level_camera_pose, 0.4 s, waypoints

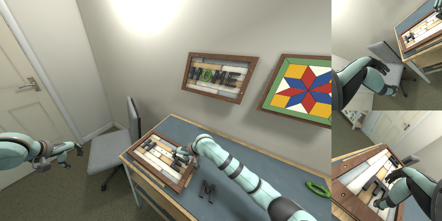R 80 548 362, 0 100 0, -81 0 59, 58, tips 12 4 104, 18 75 105, 3 75 105. L -369 414 276, 0 100 0, -17 0 -98, 41, tips 13 -12 105, 18 -66 105, 3 -66 106. Base. Head 0 27. Camera 622, 0 54 84, 100 0 0
R520637340500600500419500559058t500500500i500500500m500500500 L408604319500600500483500402041t500500500i500500500m500500500 B500500500 E500500

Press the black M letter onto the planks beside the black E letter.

R551642315500600499412500548080t500488500i500511500m500512500 L408603319499600500483500402042
